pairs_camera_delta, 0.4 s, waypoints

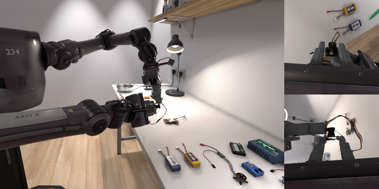R 38 53 632, 58 -2 81, 23 96 -14, 31. L 67 24 645, 21 97 -13, -21 -9 -97, 29. Camera 1114, 4 -96 -29

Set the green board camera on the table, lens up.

R: position x=+2 y=-9 z=+4 rotation rx=-2.7 ry=-2.0 rz=-14.8 grip=-9 | L: position x=+1 y=-21 z=+7 rotation rx=+1.0 ry=+0.1 rz=+4.6 grip=+17
